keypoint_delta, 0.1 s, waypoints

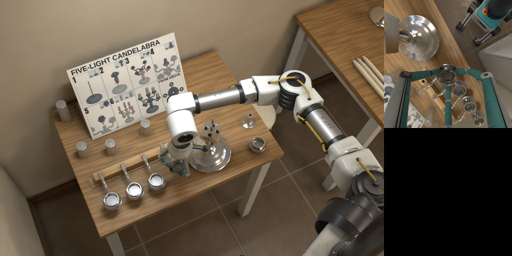R 10 1424 670, -2 100 5, -57 2 -82, 40, tips 0 -27 198, 22 13 199, -23 15 199. Base. Camera 1552, 3 86 50, 100 -4 0

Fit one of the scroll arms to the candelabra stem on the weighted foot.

R505437503482500495521500506t500520494i477486491m526484490 B500500500
